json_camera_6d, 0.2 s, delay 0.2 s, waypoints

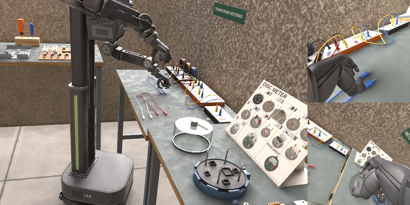R 32 -174 1340, -8 91 40, 100 7 5, 12, tips 14 22 91, 14 57 92, 5 37 62, -8 34 55, -18 33 50. L 66 -86 1948, 0 100 -2, -98 0 -18, 8, tips 14 -25 90, 15 -55 91, 5 -36 62, -8 -34 55, -17 -33 50. Base. Camera 731, 8 -91 -40
{"right": {"position": [0.032, -0.174, 1.340], "rotation": [-0.015, -0.406, 0.914, 0.997, 0.066, 0.046], "gripper": 0.012, "thumb": [0.014, 0.022, 0.091], "index": [0.014, 0.057, 0.092], "middle": [0.005, 0.037, 0.062], "ring": [-0.008, 0.034, 0.055], "little": [-0.018, 0.033, 0.050]}, "left": {"position": [0.066, -0.086, 1.948], "rotation": [0.181, -0.016, -0.983, -0.983, -0.004, -0.181], "gripper": 0.008, "thumb": [0.014, -0.025, 0.090], "index": [0.015, -0.055, 0.091], "middle": [0.005, -0.036, 0.062], "ring": [-0.008, -0.034, 0.055], "little": [-0.017, -0.033, 0.050]}, "base": [0.000, 0.000, 0.000]}

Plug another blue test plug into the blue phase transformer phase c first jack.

{"right": {"position": [0.032, -0.174, 1.340], "rotation": [-0.017, -0.401, 0.916, 0.996, 0.071, 0.050], "gripper": 0.012, "thumb": [0.014, 0.021, 0.091], "index": [0.015, 0.057, 0.092], "middle": [0.005, 0.037, 0.062], "ring": [-0.008, 0.033, 0.055], "little": [-0.018, 0.033, 0.050]}, "left": {"position": [0.055, -0.063, 1.931], "rotation": [-0.075, 0.175, -0.982, -0.992, -0.114, 0.056], "gripper": 0.009, "thumb": [0.014, -0.024, 0.091], "index": [0.015, -0.055, 0.092], "middle": [0.005, -0.036, 0.063], "ring": [-0.008, -0.034, 0.056], "little": [-0.017, -0.033, 0.049]}, "base": [0.000, 0.000, 0.000]}
